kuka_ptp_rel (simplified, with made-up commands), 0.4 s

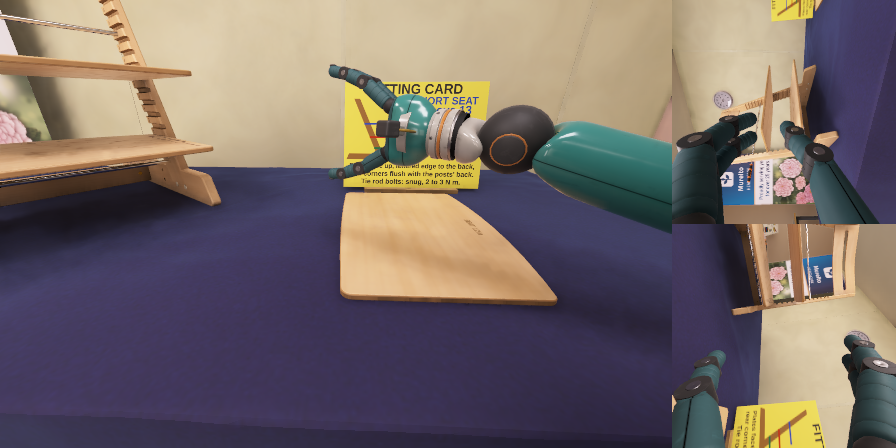R joints -6 40 22 130 37 -13 15, 475 -395 201, 99 14 2, -1 -7 100, 126, tips 0 -75 145, 12 73 147, -12 74 146. L joints 12 77 -7 120 6 18 59, 491 229 211, 63 -77 -1, 3 4 -100, 25, tips 0 4 152, 12 -38 147, -12 -38 147. Torso joints 409. Base. Head -46 24. Camera 164 -66 234, 64 -66 -40, -72 -70 0

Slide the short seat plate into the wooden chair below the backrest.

R: PTP_REL {A1 4.80, A2 5.05, A3 -4.71, A4 -3.84, A5 2.09, A6 -4.46, A7 13.96}
L: PTP_REL {A1 0.09, A2 -0.16, A3 -0.33, A4 -0.18, A5 -0.10, A6 0.09, A7 -0.07}
L: GRIP(24.8)
SET_torso({t1 1.1})
